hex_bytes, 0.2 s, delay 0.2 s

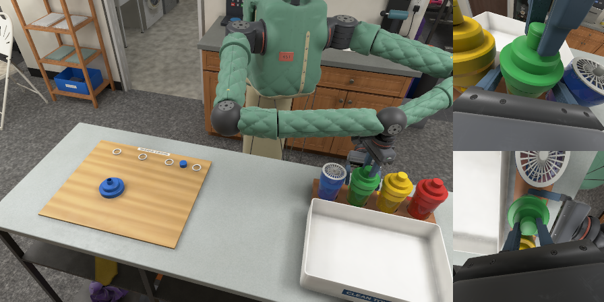R 503 793 777, 0 100 -1, -18 1 98, 31. L 501 870 779, -24 33 -91, -97 0 25, 92. Base. Camera 987, 1 67 74, 100 -1 0

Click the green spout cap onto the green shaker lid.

8077F677F8008008009757FB7F9805800800800291800800800
